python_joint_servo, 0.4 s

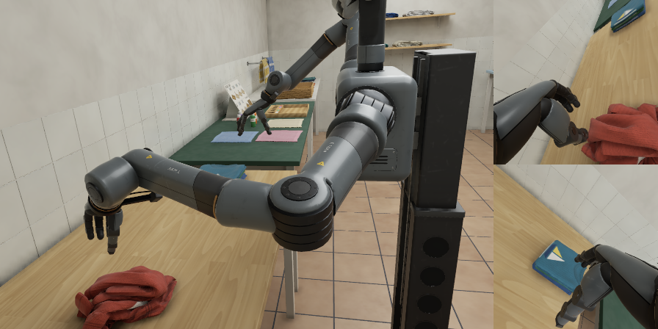R joints 15 140 -49 122 -32 13 155, 448 -409 231, 0 0 -100, 100 0 0, 96, tips 17 -13 122, 29 106 123, 6 107 125, -18 107 121. L joints 26 72 -21 99 88 -52 -30, 629 349 179, 21 1 -98, -68 72 -14, 45, tips 17 -16 123, 26 -77 125, 6 -78 124, -15 -78 121. Torso joints 667. Base. Camera 131 971 586, 24 -91 -33, -97 -23 -7
right.servo_j([0.262, 2.447, -0.854, 2.138, -0.553, 0.227, 2.708])
right.gripper.move(0.096)
right.move_thumb(0.017, -0.013, 0.122)
right.move_index(0.029, 0.106, 0.123)
right.move_middle(0.006, 0.107, 0.125)
right.move_ring(-0.018, 0.107, 0.121)
left.servo_j([0.448, 1.249, -0.368, 1.731, 1.536, -0.911, -0.521])
left.gripper.move(0.045)
left.move_thumb(0.017, -0.016, 0.123)
left.move_index(0.026, -0.077, 0.125)
left.move_middle(0.006, -0.078, 0.124)
left.move_ring(-0.015, -0.078, 0.121)
torso.move(0.667)
base.move(0.000, 0.000, 0.000)

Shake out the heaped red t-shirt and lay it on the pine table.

left.servo_j([0.493, 1.163, -0.346, 1.511, 1.688, -1.002, -0.995])
left.move_index(0.026, -0.078, 0.125)
left.move_ring(-0.016, -0.078, 0.121)
